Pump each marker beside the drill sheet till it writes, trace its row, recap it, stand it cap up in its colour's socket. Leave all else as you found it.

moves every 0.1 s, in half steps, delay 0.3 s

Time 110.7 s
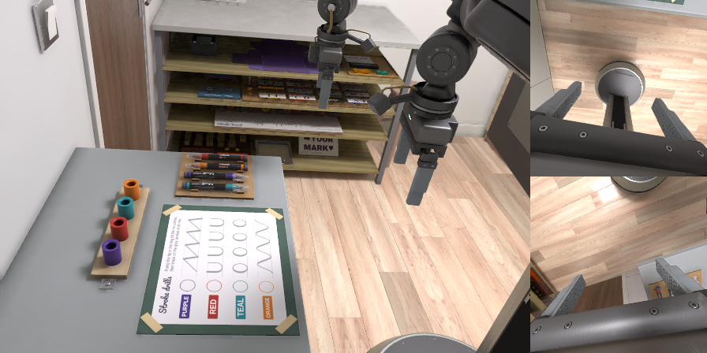C534 R543612501500600500494500400110e582530546 L568603404500600500506500600110e560520345

hold
B505500503
B516500511
B532501522
L491504497 B546501532
R486506495 B556502538
B559502540
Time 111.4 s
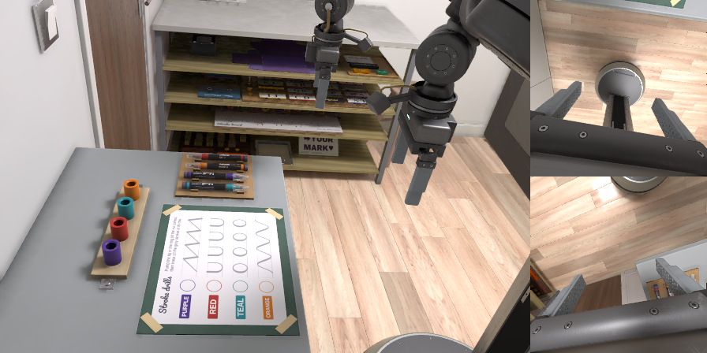C534 R541611500500600500495500400110e578530545 L567603404499600500505500600110e558520344

B558502540
B550502534
B538501527
B523501515
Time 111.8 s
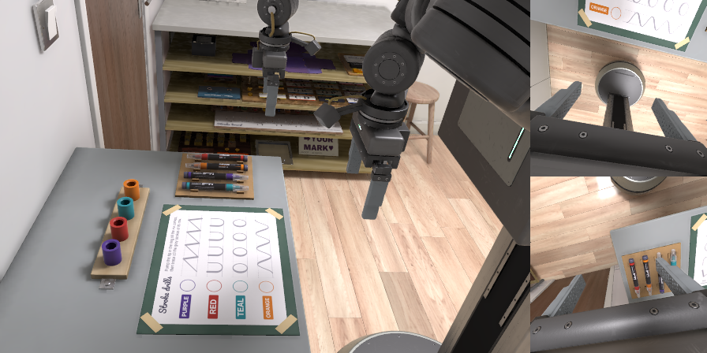C534 R507612485501600500506500400110e545530536 L544604393500600500494500600110e546520334

R507496504
L509496505
hold
hold
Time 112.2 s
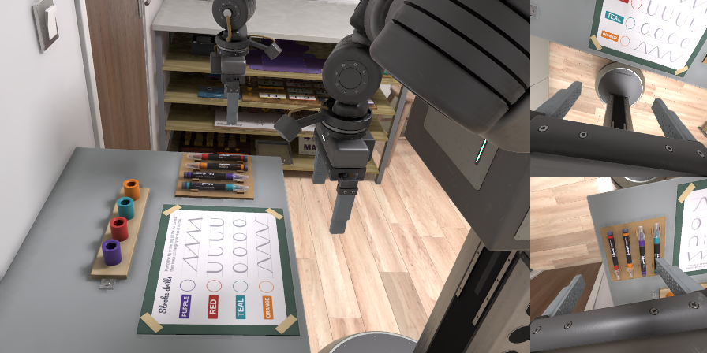C534 R489612475501600500513500401110e520530527 L532604385501600500487500599110e537520326

hold
hold
hold
hold
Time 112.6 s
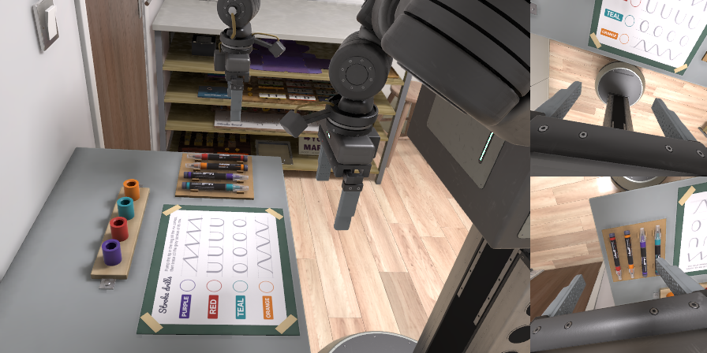C534 R491612476500600500512500401110e521530527 L534603386500600500487500599110e537520326

R503500500500494500460 L497496506501480499460e510484501
R498502496500488500460e503488494 L488494510504456498460e513480501
R494504495500476500460e505474486 L476492514508424497460e507490496
R496504493500464500460e508464480 L471488519510404495460
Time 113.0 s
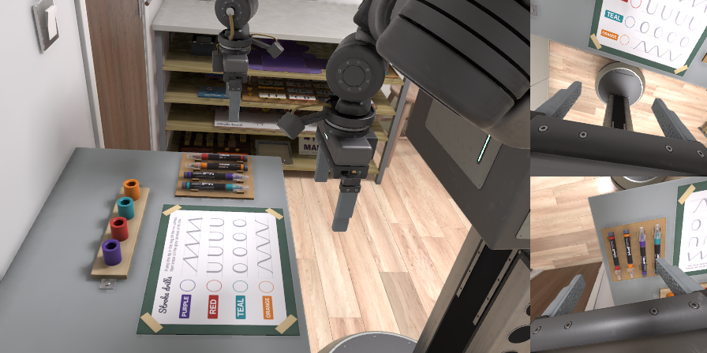C534 R491612476500600500513500401110e520530527 L533603386500600500487500599110e537520326

R495508490500450500460e502476480 L468486522513392495460
R494510489500440500463e497490480 L467486524513388495460
R490512488500434500500 L467486524513386495500
R488512486500430500500 L464488524511386494500
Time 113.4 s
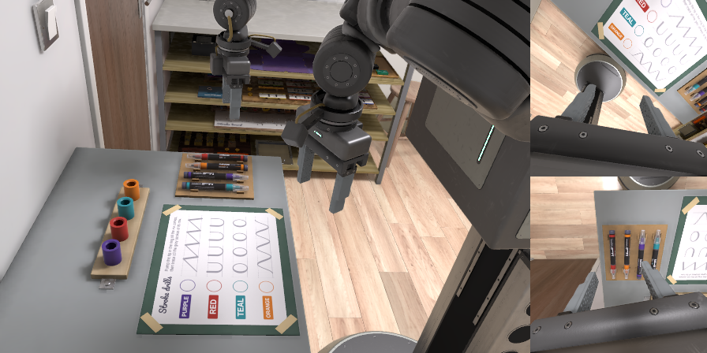C534 R490613475500600500531500405060e521526525 L528602389501600506438496578064e538518325

R490512488500428500500 L465486522511388494500
R491512486500428500500 L465486522511386494500
R491512486500428500500 L465486522512388493500e495502509
R491510486500428500500 L467488521514388491500e505486513
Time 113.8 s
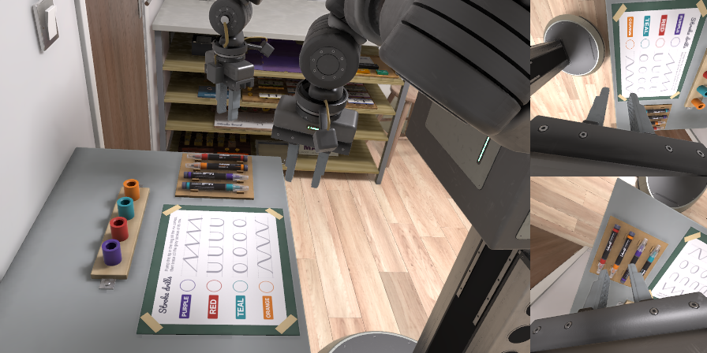C534 R488615472501600500570500429030e520525521 L522599394497599514401496511030e537520324

R491512486500428500500 L465488520515388487500e505484513
R491514486500428500500 L467486521516388485500e498496511
R491516486499428501500 L465486522519388480500e490512507
R490518485499428501500 L465488522522390479500
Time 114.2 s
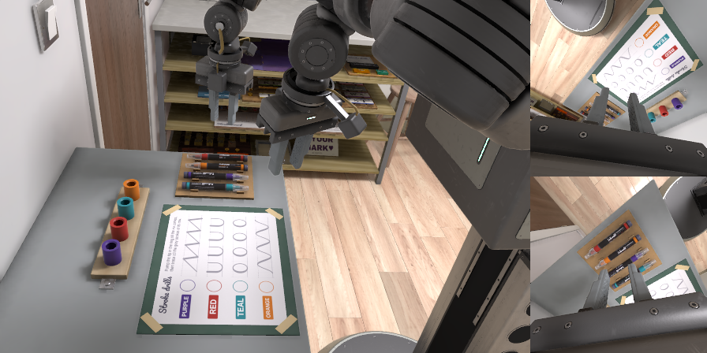C534 R486617469501600500596499471030e518525517 L515596398491598517421503439030e536520326

R491520486500428500500e485522489 L464488521523392478500
R490520485500428500500e483524489 L465486522526392478500
R491522486500428500500 L465488522528394476500
R491522486500428500500 L465486522530394476500
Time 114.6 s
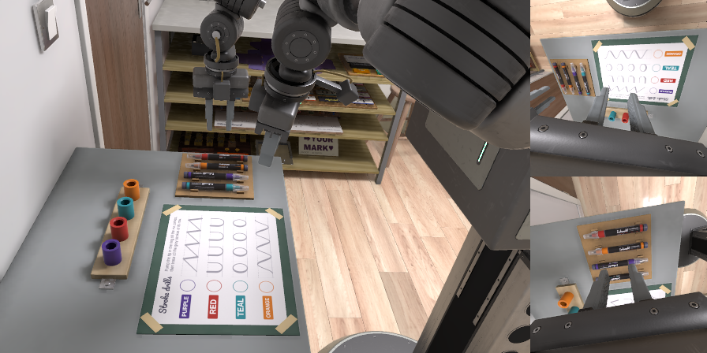C534 R484621467500600500598500521030e517525514 L508594402489597523487521403030e535521328

R491524486500428500500 L464488521532396475500
R490522485499430501500 L464486521532396475500
R491524486500428503500e488524489 L462488520530396474500
R491524486500428500500e487530491 L464488521530396474500e492514506
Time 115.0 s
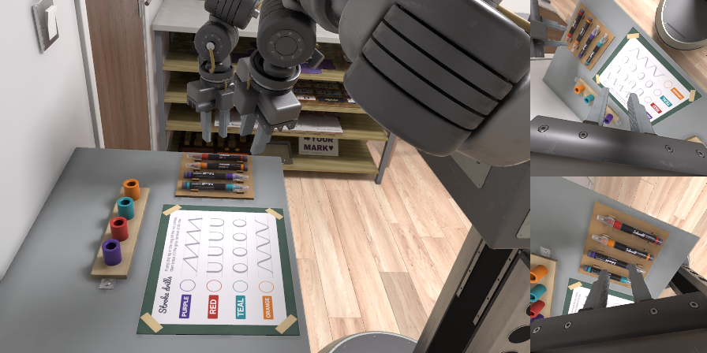C534 R482625464501600500576499565030e514529511 L501591407484593532557535426030e532526327

R493524488500430500500 L462488520532396475500e499494510
R490520488500434500500 L462486520532394475500e499488516
R494518489500444500500 L462486517532394475500e495494523
R495514490500454500500e494514492 L465486517532398475500e495492528
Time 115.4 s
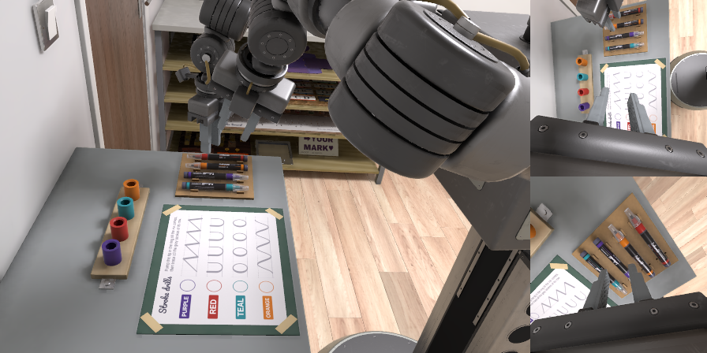C534 R480630461500600500536500593030e511533508 L493589411476590537595530490030e530531327

R497510494499468501500e494518500 L469490512526416478500e501482528
R497508497500480500500e496518504 L478494509519440485500e501484523
R499504499500490500500 L489496506510466493500
hold
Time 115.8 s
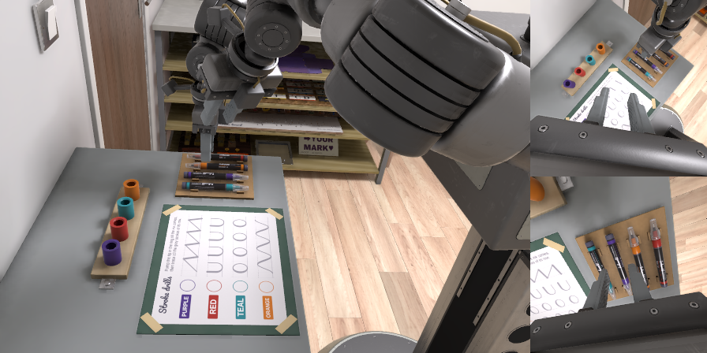C534 R479634459500600500500500600030e510535504 L486586414465587535580508559030e530529332

hold
hold
hold
R500510503
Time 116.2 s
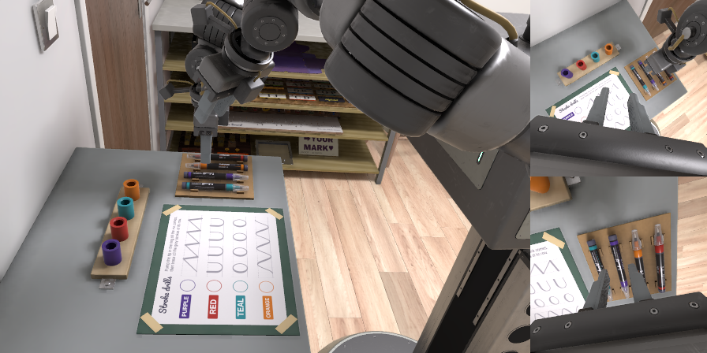C534 R478634458500600500494500600030e509537505 L484586415462587533566500575030e530527335

R499522501
R499538499
R499548499
R499550499
